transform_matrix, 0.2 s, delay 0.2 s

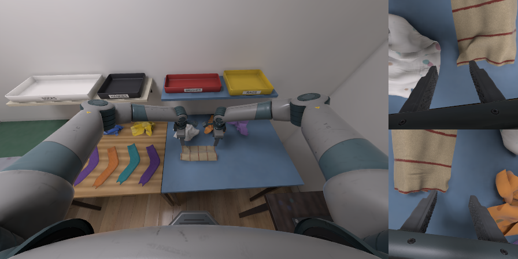R 622 -141 65, 7 0 -100, 100 0 7, 60. L 626 75 65, 6 0 -100, -100 1 -6, 60. Base. Head 0 52. Camera 133 0 807, 62 0 -79, 0 -100 0
right matrix: -0.004 0.998 0.065 0.622 1.000 0.004 0.000 -0.141 -0.001 0.065 -0.998 0.065; gripper: 0.060
left matrix: -0.007 -0.998 0.062 0.626 -1.000 0.007 0.004 0.075 -0.004 -0.062 -0.998 0.065; gripper: 0.060
base: 0.000 0.000 0.000
head: -0.001 0.902

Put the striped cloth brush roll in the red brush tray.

right matrix: -0.005 1.000 0.014 0.572 1.000 0.005 -0.003 -0.141 -0.003 0.014 -1.000 0.078; gripper: 0.082
left matrix: -0.006 -1.000 0.013 0.576 -1.000 0.006 0.005 0.075 -0.005 -0.013 -1.000 0.080; gripper: 0.082
head: -0.001 0.901
